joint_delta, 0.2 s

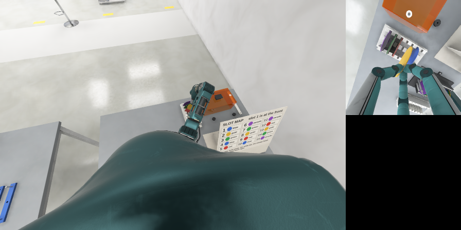R joints 41 27 83 24 -78 144, 488 -296 1018, 0 0 -100, -100 5 0, 0, tips 0 -10 152, 6 4 151, -6 3 152. Torso joints 845. Base. Camera 90 -17 1720, 44 -13 -89, -28 -96 0

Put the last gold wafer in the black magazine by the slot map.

R500502500499495502500t500512494i486493491m514492491 B500500500
